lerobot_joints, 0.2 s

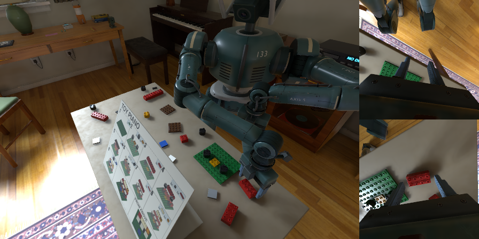R joints 86 -8 -96 61 -91 83 -64, 482 102 43, 0 0 -100, 74 67 0, 77. L joints 100 29 -104 134 90 -77 86, 278 75 76, 0 1 -100, 30 95 0, 45. Torso joints 254. Base. Camera 855 -11 633, -70 -26 -66, -32 95 -4
{"right_j1.pos": 86.4, "right_j2.pos": -7.8, "right_j3.pos": -96.3, "right_j4.pos": 60.6, "right_j5.pos": -90.6, "right_j6.pos": 83.2, "right_j7.pos": -63.7, "right_grip.pos": 70, "left_j1.pos": 99.7, "left_j2.pos": 29.2, "left_j3.pos": -104.4, "left_j4.pos": 133.6, "left_j5.pos": 89.6, "left_j6.pos": -77.5, "left_j7.pos": 85.8, "left_grip.pos": 41, "t1.pos": 253.5, "forward.pos": 0.0, "left.pos": 0.0, "turn_left.pos": 0.0}

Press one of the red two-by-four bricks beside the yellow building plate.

{"right_j1.pos": 85.5, "right_j2.pos": -7.5, "right_j3.pos": -96.9, "right_j4.pos": 60.6, "right_j5.pos": -91.1, "right_j6.pos": 82.4, "right_j7.pos": -63.3, "right_grip.pos": 70, "left_j1.pos": 99.7, "left_j2.pos": 29.2, "left_j3.pos": -104.4, "left_j4.pos": 133.6, "left_j5.pos": 89.6, "left_j6.pos": -77.5, "left_j7.pos": 85.8, "left_grip.pos": 41, "t1.pos": 253.5, "forward.pos": 0.0, "left.pos": 0.0, "turn_left.pos": 0.0}
